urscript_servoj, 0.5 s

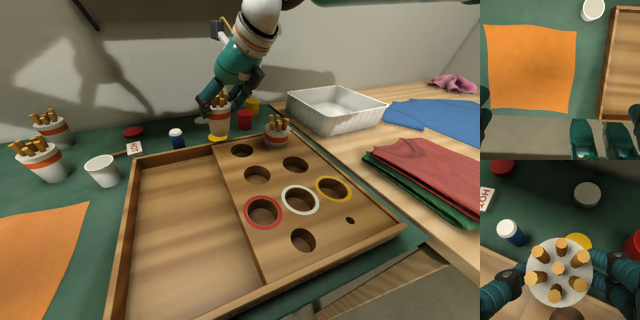R joints 67 53 -64 107 -128 62 -44, 540 -108 120, 50 25 -83, 44 -90 0, 49, tips 0 -35 146, 12 32 146, -12 32 146. L joints 77 68 -46 118 -81 105 -22, 383 216 271, 0 0 -100, 0 -100 0, 126, tips 0 75 145, 12 -74 147, -12 -74 147. Torso joints 485. Base. Head -20 40. Camera 188 -29 271, 72 -26 -64, -34 -94 0
servoj([1.1634, 0.9225, -1.1131, 1.8697, -2.2422, 1.0876, -0.7620]) # right
rq_move(155) # right
set_thumb([0.000, -0.035, 0.146]) # right
set_index([0.012, 0.032, 0.146]) # right
set_middle([-0.012, 0.032, 0.146]) # right
servoj([1.3409, 1.1801, -0.8020, 2.0614, -1.4161, 1.8289, -0.3815]) # left
rq_move(0) # left
set_thumb([0.000, 0.075, 0.145]) # left
set_index([0.012, -0.074, 0.147]) # left
set_middle([-0.012, -0.074, 0.147]) # left
set_torso([0.485])
set_base([0.000, 0.000, 0.0000])
set_head([-0.3498, 0.7001])

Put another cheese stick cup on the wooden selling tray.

servoj([1.0568, 1.1370, -1.1012, 2.1495, -2.2003, 0.9953, -0.8723]) # right
rq_move(185) # right
set_thumb([0.000, -0.028, 0.144]) # right
set_index([0.012, 0.026, 0.146]) # right
set_middle([-0.012, 0.026, 0.146]) # right
set_base([0.000, 0.000, 0.0001])
